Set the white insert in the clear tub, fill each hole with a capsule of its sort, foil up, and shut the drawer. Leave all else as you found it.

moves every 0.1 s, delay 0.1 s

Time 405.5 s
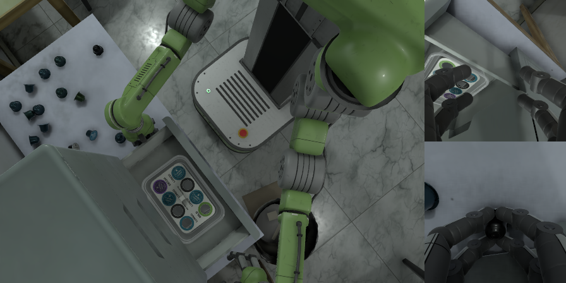C585 R441802277507599487589500546000t519493647i518507647m482507647r482493647e481741349 L509758180462592509476500403053t519534646i518465646m482465646r482535647e547719248

R493473513499503496500 L499498503
R494473510498505492500i500492497r500509496 L493497512502500500500
R498476507498507487500 L485496524504499500500
R499476504497509485500 L476496535506498500500
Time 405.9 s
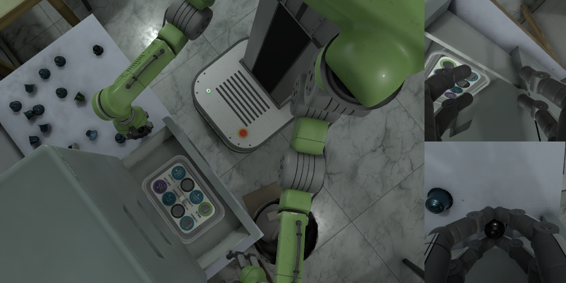C585 R438792282512598485591495542000t519493647i518505647m482506647r482494647e480739350 L508757182462592510476501403053t519534646i518465646m482465646r482535647e546719249

R500477504497509485500e487495496 L471495542508498500500
R501478504497509484500e487497497 L470494546509499500500
R501478503497510484500 L470494546509499500500
R501478503497510484500 L470494545509498501500
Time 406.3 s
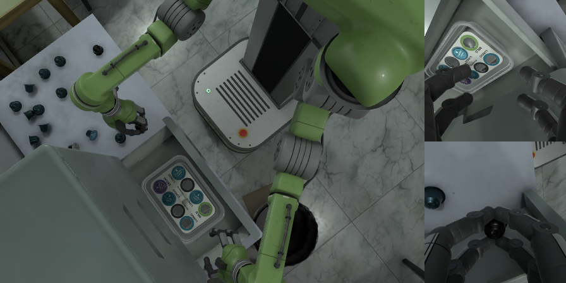C585 R439781283532592477592475530000t519493647i518505647m482506647r482494647e475736349 L496756199462591519479511403053t519534646i518465646m482465646r482535647e544717258

R501479503497509484500 L472495543510498501500
R501478503497509484500 L477495535513498501500
R502478503497510484500e494493500 L482497527516497500500e494494497
R502478502496510484500e496500501 L485498521518496500500e494494492
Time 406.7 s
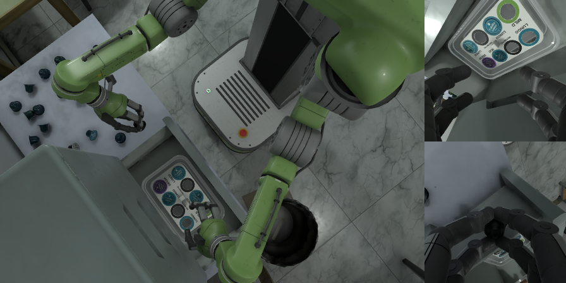C585 R440772284549581468587454518000t519493647i518505647m482506647r482494647e471730349 L483753217460586531482526405053t519534646i518465646m482465646r482535647e542715265

R502478502496509484500 L487498518519496501500
R502479503497509484500 L489498516519496501500
R503479503497509484500 L490498517519496501500
R503478503496509484500 L489498518519495501500
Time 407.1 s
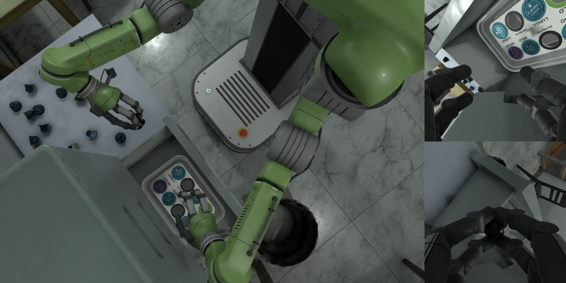C585 R440762284561566456576435508000t519493647i518505647m482506647r482494647e469727351 L477753225458575551487551415053t519534646i518465646m482465646r482535647e540711261

R502479503496510484500 L489498518518495500500
R503481501497510484500 L489499518518496500500e495504494
R505485497497509484500 L489499518519496501500e496507495
R507491491497509485500 L489499517519496501500
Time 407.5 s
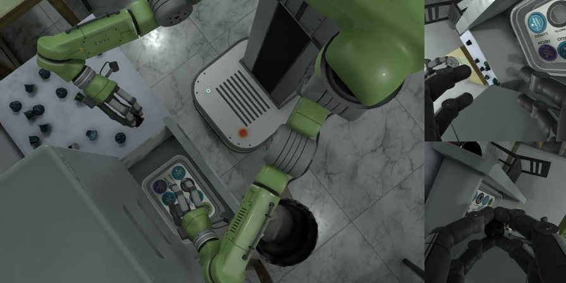C585 R441753285567550445561421502000t519493647i518505647m482506647r482494647e469724354 L472751232454560565492570429053t519534646i518465646m482465646r482535647e538710259

R509497486497509485500 L489499517518496500500
R511500484496510484500e503507501 L489499518518495500500e498510501
R511501483496510484500 L489499519519495501500e499514503
R512501483496510484500 L489499519519496501500
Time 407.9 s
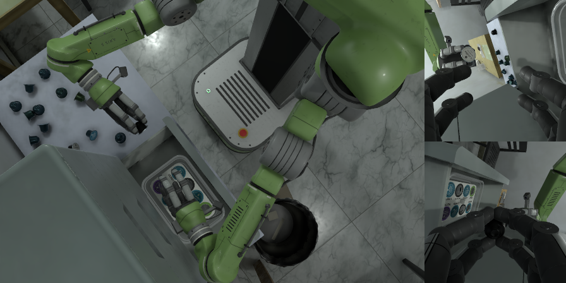C585 R445750279568532434540409498000t519493647i518505647m482506647r482494647e472726355 L466751240449539576495587452053t519534646i518465646m482465646r482535647e537713258

R512500483496510485500e511498503 L489498518518496501500e499513504
R512501482497510485500 L489498518518495500500e500515507
R511501483497509486500 L490500518517496500500
R509501488497507488500 L492500514514497501500
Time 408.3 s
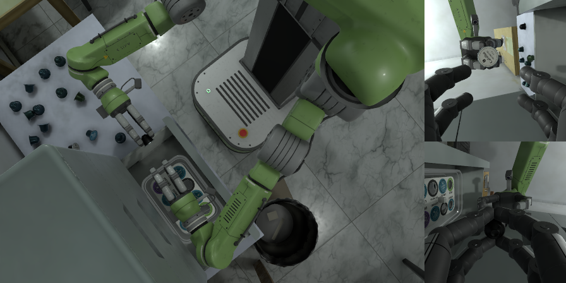C585 R450749270561510422514401499000t519493647i518505647m482506647r482494647e477728356 L460749249442513581497598482053t519534646i518465646m482465646r482535647e536719260

R505500492498505492500 L495499509510497500500
R503500496499503496500 L498500505505498500500
hold
L501499501
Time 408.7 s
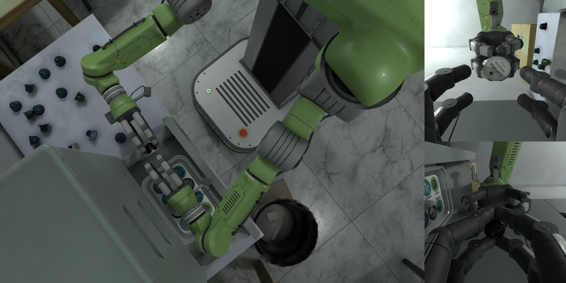C585 R452750265556500417501400500000t519493647i518505647m482506647r482494647e480730357 L457749253439500579497600497053t519534646i518465646m482465646r482535647e536721262

hold
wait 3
R502499501
hold
hold
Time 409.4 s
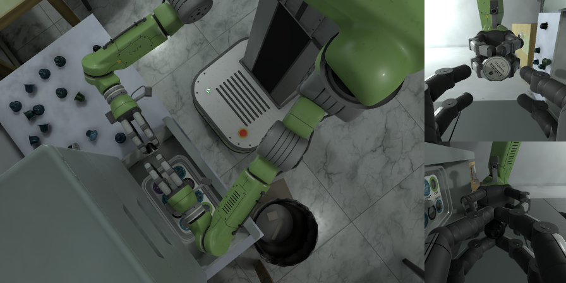C585 R453749265556500417501400501000t519493647i518505647m482506647r482494647e481730358 L457749253439500579496600497053t519534646i518465646m482465646r482535647e537721263

hold
L497500504
L494501507
L492501510
L491500511
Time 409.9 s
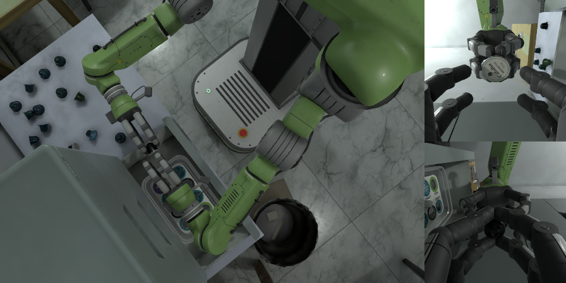C585 R453749265556500417501400501000t519493647i518505647m482506647r482494647e481730358 L456750255439500579496600497053t519534646i518465646m482465646r482535647e536722263

L492500510
L494500508t500497500i500502500m500503500r500497500
L497499505t500492500i500508500m500508500r500492500
L499499503t500488500i500512500m500512500r500488500
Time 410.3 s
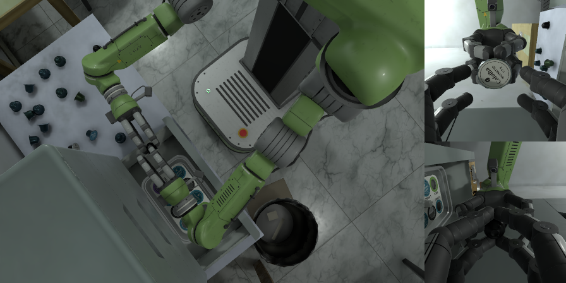C585 R453749265556500417501400501000t519493647i518505647m482506647r482494647e481730358 L452750259439500580496600497052t519534646i518466646m482466646r482535647e535722265

Lt500488500i500512500m500512500r500488500
Lt500488500i500512500m500512500r500488500
Lt500498500i500502500m500502500r500497500
Lt500497498i500506498m500506498r500494498
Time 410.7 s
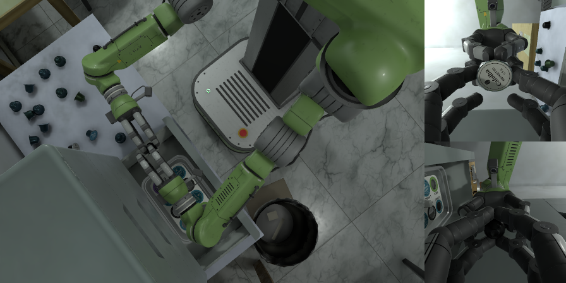C585 R453749265556500417501400501000t519493647i518505647m482506647r482494647e481730358 L451750259439500579496600497025t519519647i518478647m482479647r482521647e535722265

Rt500504498i500494497m500493497r500507497 Lm500504498
Lt500494498i500507498m500506498r500494498
Lt500495499
Lm500502500
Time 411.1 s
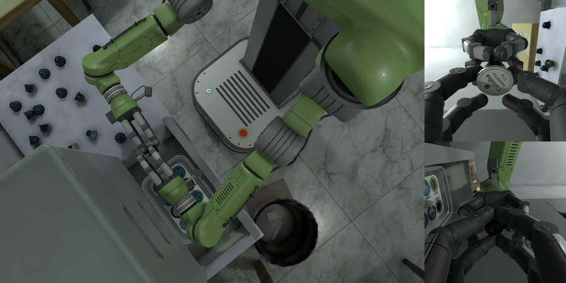C585 R453749265556500417501400501000t519493647i518505647m482506647r482494647e481730358 L451750259439500579496600497022t519518646i518480646m482485645r482516645e535722265

Rt500500499i500499499m500498498r500503498
R500500501t500494500i500507500m500506499r500495499
Rt500491500i500512500m500511500r500490499
Rt500492500r500490500
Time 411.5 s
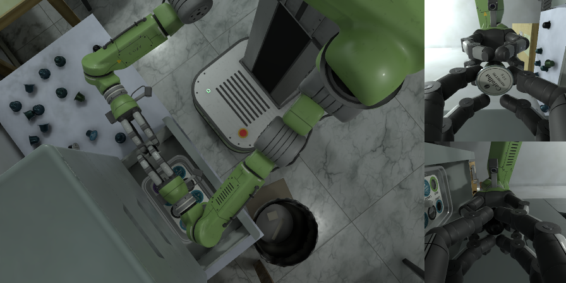C585 R453750265556500417501400501000t519491646i518506646m482507646r482493647e481730358 L451750259439500579496600497022t519518646i518480646m482487645r482514644e535722265

hold
R500499502 L501499500
R495499507500500501500t500494500i500506500m500506500r500493500 L504500497
R490500512500499502500t500490500i500510500m500510500r500490500 L507501494499499498500
